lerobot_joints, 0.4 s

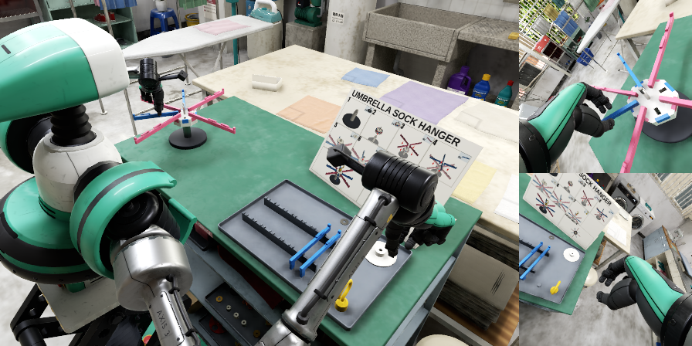R joints 113 113 -70 112 95 -87 4, 334 -527 1130, 0 0 -100, 100 -9 0, 17, tips 15 31 125, 24 63 126, 6 63 126, -10 40 66, -21 39 60. L joints 108 83 -98 122 51 -100 94, 449 425 985, 0 10 -99, -50 -86 -9, 18, tips 15 -30 125, 24 -63 125, 6 -63 125, -10 -41 64, -22 -40 58. Torso joints 237. Base. Camera -106 -646 1578, 56 57 -61, 71 -70 0
{"right_j1.pos": 112.5, "right_j2.pos": 113.4, "right_j3.pos": -69.9, "right_j4.pos": 111.7, "right_j5.pos": 94.6, "right_j6.pos": -86.7, "right_j7.pos": 4.1, "right_grip.pos": 18, "right_thumb_x.pos": 15.0, "right_thumb_y.pos": 30.8, "right_thumb_z.pos": 124.6, "right_index_x.pos": 23.8, "right_index_y.pos": 63.0, "right_index_z.pos": 125.6, "right_middle_x.pos": 6.3, "right_middle_y.pos": 63.5, "right_middle_z.pos": 125.6, "right_ring_x.pos": -9.8, "right_ring_y.pos": 40.3, "right_ring_z.pos": 66.1, "right_little_x.pos": -21.0, "right_little_y.pos": 38.6, "right_little_z.pos": 59.9, "left_j1.pos": 107.8, "left_j2.pos": 82.9, "left_j3.pos": -97.6, "left_j4.pos": 122.4, "left_j5.pos": 50.9, "left_j6.pos": -100.0, "left_j7.pos": 94.2, "left_grip.pos": 19, "left_thumb_x.pos": 15.1, "left_thumb_y.pos": -30.4, "left_thumb_z.pos": 124.5, "left_index_x.pos": 24.0, "left_index_y.pos": -63.2, "left_index_z.pos": 125.2, "left_middle_x.pos": 5.9, "left_middle_y.pos": -63.3, "left_middle_z.pos": 125.5, "left_ring_x.pos": -9.8, "left_ring_y.pos": -41.0, "left_ring_z.pos": 63.9, "left_little_x.pos": -21.7, "left_little_y.pos": -39.8, "left_little_z.pos": 58.1, "t1.pos": 236.6, "forward.pos": 0.0, "left.pos": 0.0, "turn_left.pos": 0.0}

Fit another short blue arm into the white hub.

{"right_j1.pos": 112.9, "right_j2.pos": 110.3, "right_j3.pos": -74.9, "right_j4.pos": 101.7, "right_j5.pos": 109.2, "right_j6.pos": -87.2, "right_j7.pos": -27.0, "right_grip.pos": 18, "right_thumb_x.pos": 15.1, "right_thumb_y.pos": 30.6, "right_thumb_z.pos": 124.7, "right_index_x.pos": 23.8, "right_index_y.pos": 63.0, "right_index_z.pos": 125.6, "right_middle_x.pos": 6.3, "right_middle_y.pos": 63.5, "right_middle_z.pos": 125.6, "right_ring_x.pos": -9.9, "right_ring_y.pos": 40.3, "right_ring_z.pos": 66.1, "right_little_x.pos": -20.8, "right_little_y.pos": 38.6, "right_little_z.pos": 60.0, "left_j1.pos": 113.8, "left_j2.pos": 90.3, "left_j3.pos": -88.9, "left_j4.pos": 122.1, "left_j5.pos": 57.9, "left_j6.pos": -97.7, "left_j7.pos": 72.5, "left_grip.pos": 18, "left_thumb_x.pos": 15.3, "left_thumb_y.pos": -30.3, "left_thumb_z.pos": 124.5, "left_index_x.pos": 24.0, "left_index_y.pos": -63.2, "left_index_z.pos": 125.2, "left_middle_x.pos": 5.9, "left_middle_y.pos": -63.3, "left_middle_z.pos": 125.4, "left_ring_x.pos": -9.9, "left_ring_y.pos": -40.0, "left_ring_z.pos": 65.8, "left_little_x.pos": -21.3, "left_little_y.pos": -39.3, "left_little_z.pos": 59.1, "t1.pos": 236.6, "forward.pos": 0.0, "left.pos": -0.1, "turn_left.pos": 0.0}
